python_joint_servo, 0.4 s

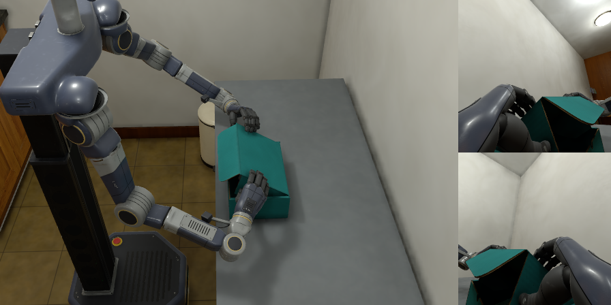R joints 25 22 -5 51 102 -93 -79, 497 -123 967, 5 93 -38, 52 30 80, 56, tips 15 11 125, 21 82 126, 4 81 125, -13 79 122, -28 79 110. L joints 59 48 -106 55 -2 68 76, 493 114 966, 8 -92 -37, -53 28 -80, 57, tips 15 -11 124, 21 -83 125, 4 -83 125, -13 -83 121, -27 -85 110. Torso joints 682. Base. Camera 415 -1113 2044, 2 72 -69, 100 -3 0
right.servo_j([0.429, 0.384, -0.090, 0.891, 1.784, -1.619, -1.374])
right.gripper.move(0.056)
right.move_thumb(0.015, 0.011, 0.125)
right.move_index(0.021, 0.082, 0.126)
right.move_middle(0.004, 0.081, 0.125)
right.move_ring(-0.013, 0.079, 0.122)
right.move_little(-0.028, 0.079, 0.110)
left.servo_j([1.022, 0.831, -1.846, 0.962, -0.028, 1.189, 1.319])
left.gripper.move(0.057)
left.move_thumb(0.015, -0.011, 0.124)
left.move_index(0.021, -0.083, 0.125)
left.move_middle(0.004, -0.083, 0.125)
left.move_ring(-0.013, -0.083, 0.121)
left.move_little(-0.027, -0.085, 0.110)
torso.move(0.682)
base.move(0.000, 0.000, 0.000)

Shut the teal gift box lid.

right.servo_j([0.464, 0.406, -0.080, 0.893, 1.773, -1.656, -1.342])
right.gripper.move(0.064)
right.move_thumb(0.016, 0.006, 0.124)
right.move_index(0.021, 0.086, 0.126)
right.move_middle(0.004, 0.086, 0.125)
right.move_ring(-0.013, 0.086, 0.122)
right.move_little(-0.027, 0.088, 0.109)
left.servo_j([1.022, 0.830, -1.846, 0.963, -0.028, 1.188, 1.318])
left.gripper.move(0.056)
left.move_thumb(0.016, -0.012, 0.124)
left.move_index(0.020, -0.082, 0.125)
left.move_middle(0.004, -0.082, 0.125)
